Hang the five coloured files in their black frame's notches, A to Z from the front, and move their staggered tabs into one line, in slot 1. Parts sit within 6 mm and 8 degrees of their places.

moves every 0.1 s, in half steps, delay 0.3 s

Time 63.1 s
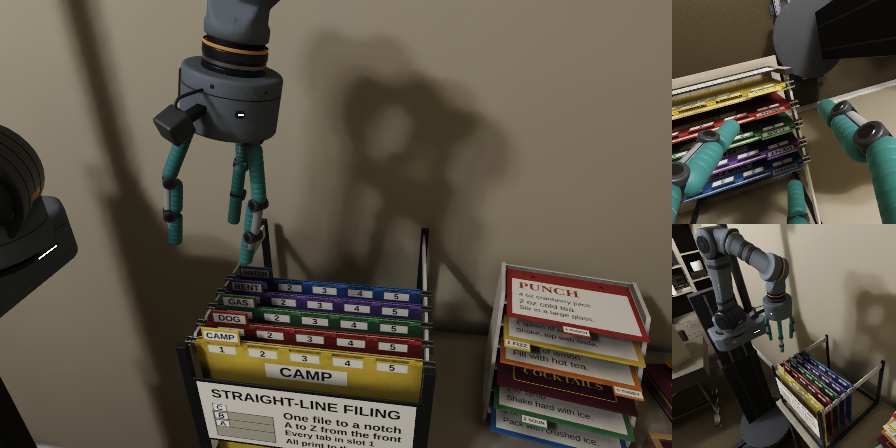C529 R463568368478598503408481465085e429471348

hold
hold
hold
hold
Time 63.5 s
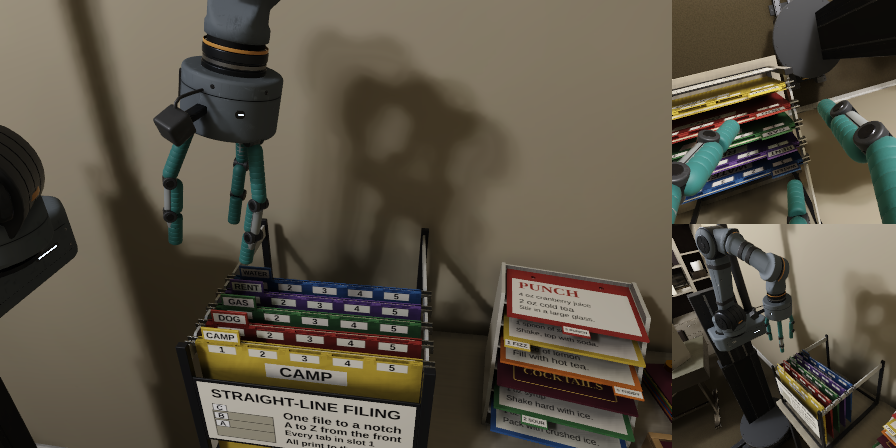C529 R463568368478598503408481465085e429471348

hold
hold
hold
hold
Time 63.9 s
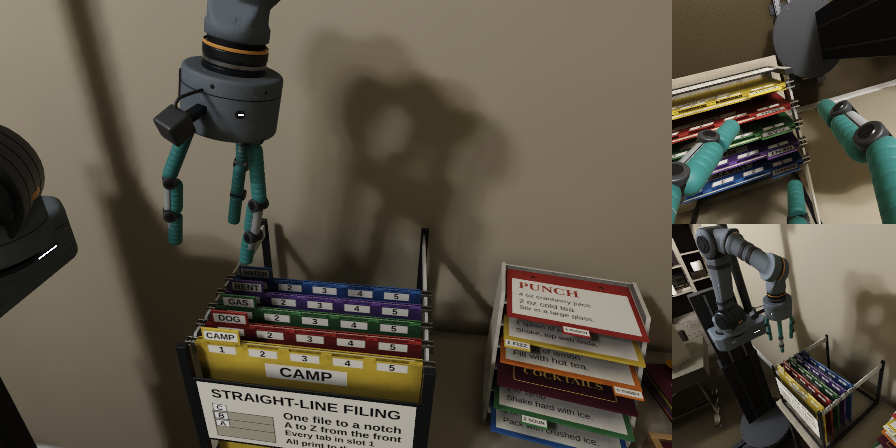C529 R463568368478598503408481465085e429471348

done
